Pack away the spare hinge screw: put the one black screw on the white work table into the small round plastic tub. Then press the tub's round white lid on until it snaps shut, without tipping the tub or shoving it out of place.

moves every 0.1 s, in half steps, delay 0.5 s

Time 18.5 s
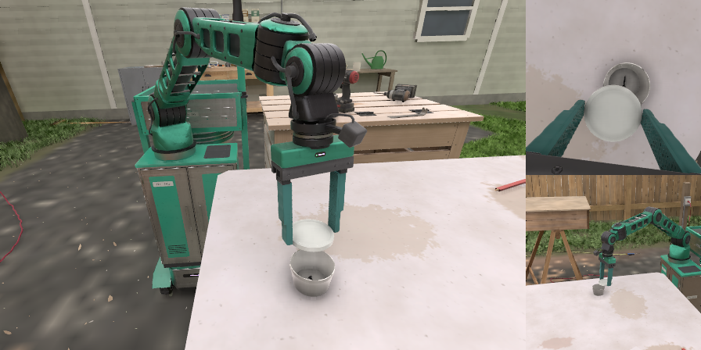C525 R522579347503600492406500466085e463490441

hold
hold
R498500505
R498504505
R498508505
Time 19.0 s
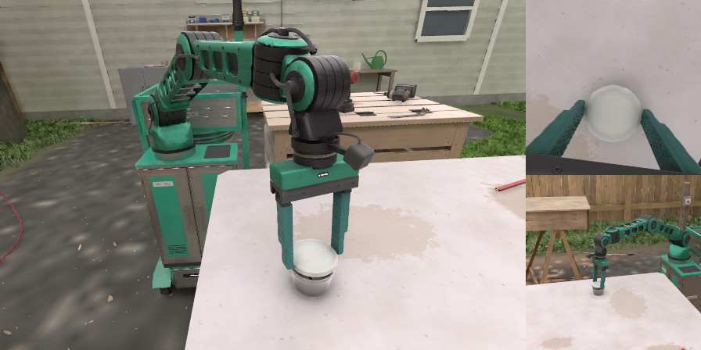C525 R522583339503600492406500466085e464503434

R500510504
R500510504
R500510504
R498508505
R497508503
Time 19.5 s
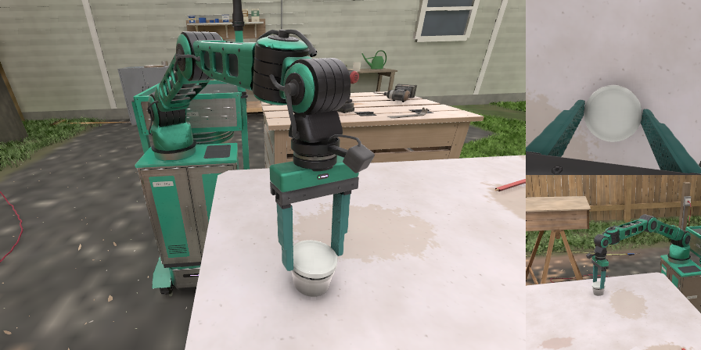C525 R522584339503600492406500466085e464503434

R497508503
R498510505
R498512505
R498516505
R498518505
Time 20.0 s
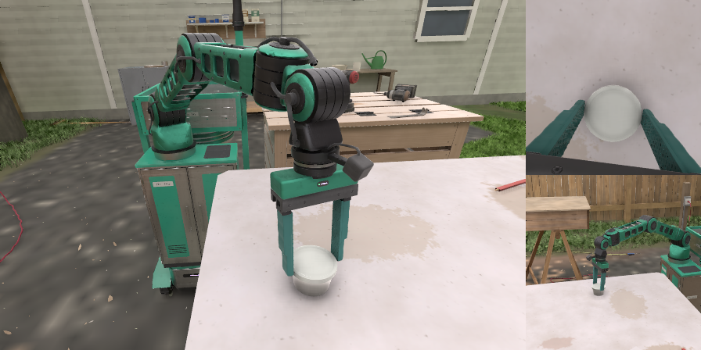C525 R522586339503600492406500466085e464503433

R498520505
R498524505
R498526505
R498500505
hold
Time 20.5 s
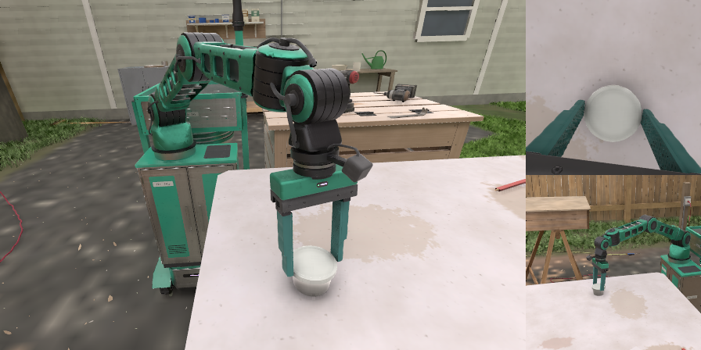C525 R522586339503600492406500466085e464503433

hold
hold
hold
hold
R498500505500500500527
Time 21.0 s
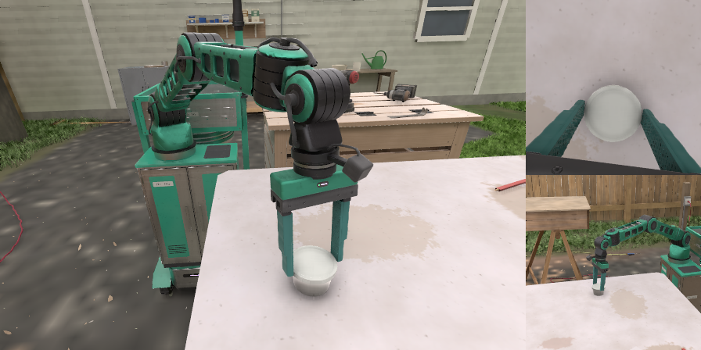C525 R522586339503600492406500466085e464503433

hold
hold
hold
hold
hold
R498494505
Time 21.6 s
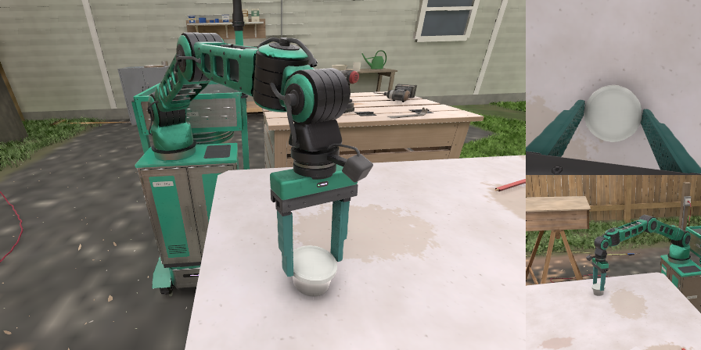C525 R522586339503600492406500466085e464503433

R498484505
R499466507
R496442511
R495424513
R492416517
R492422517
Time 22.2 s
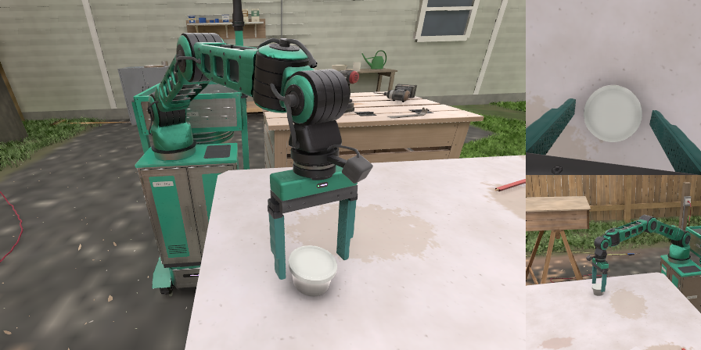C525 R522587339503600492406500466112e464503433

R492432517
R493452514
R495466513
R496484511
R497492508
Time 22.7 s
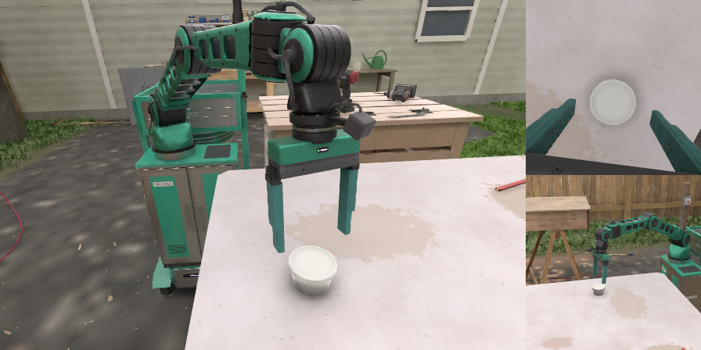C525 R521574340503600492406500466112e463498436

hold
hold
hold
hold
hold
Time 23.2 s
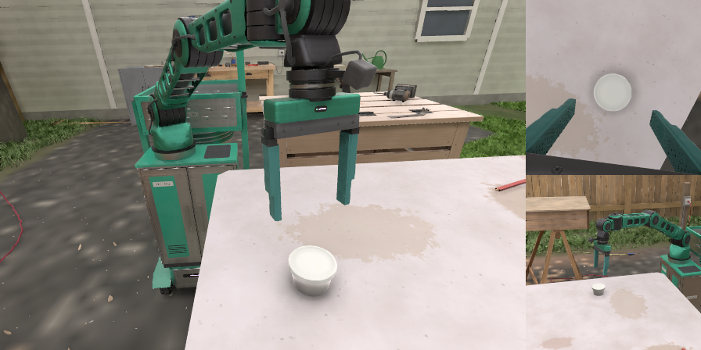C525 R520559343503600492406500466112e462495437

hold
hold
hold
hold
hold
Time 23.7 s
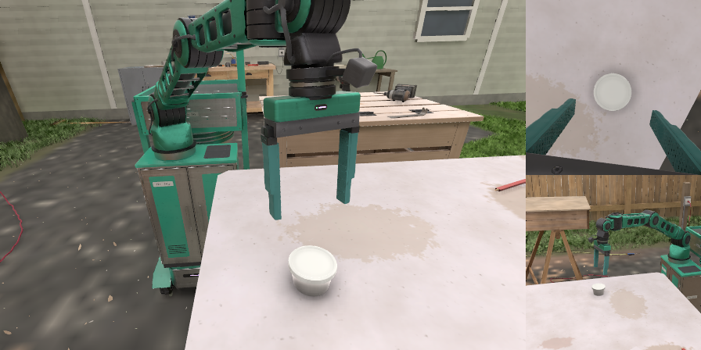C525 R520559342503600492406500466112e462495437

hold
hold
hold
hold
hold
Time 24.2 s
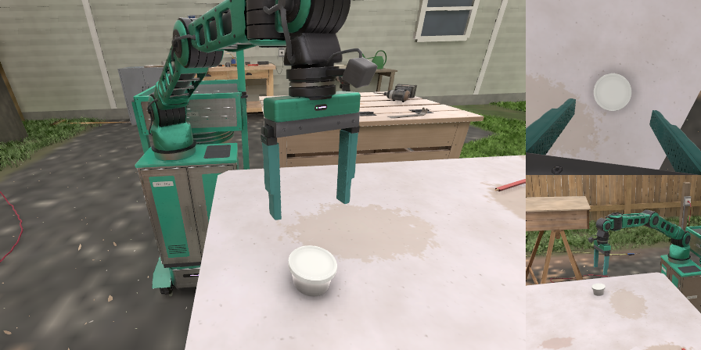C525 R520559342503600492406500466112e462495437

done
